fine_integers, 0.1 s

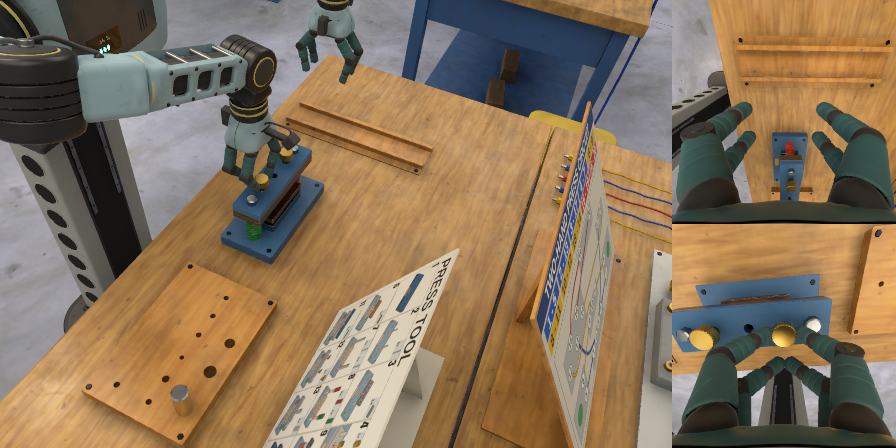R 401 -40 139, 0 0 -100, -7 -100 0, 20, tips 18 -18 131, 19 18 131, -19 8 127, -19 -6 128. L 397 263 191, 0 0 -100, 100 1 0, 66, tips 19 41 131, 19 -41 131, -19 -41 131, -19 41 131. Camera 791 -629 803, -24 62 -74, 90 43 7
40121,-3970,13908,-31392,1087,-77,2035,1847,-1815,13102,1857,1840,13120,-1857,755,12749,-1857,-628,12766,39742,26288,19089,-22130,-22292,-31,6604,1904,4126,13060,1857,-4099,13108,-1857,-4105,13112,-1857,4120,13101

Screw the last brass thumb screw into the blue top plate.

40620,-2823,13862,-29099,11746,30,549,1867,-920,12832,1857,446,12623,-1857,520,12677,-1857,-432,12691,39759,26309,19099,-22134,-22296,-20,6675,1902,4190,13056,1857,-4105,13108,-1857,-4096,13115,-1857,4100,13103
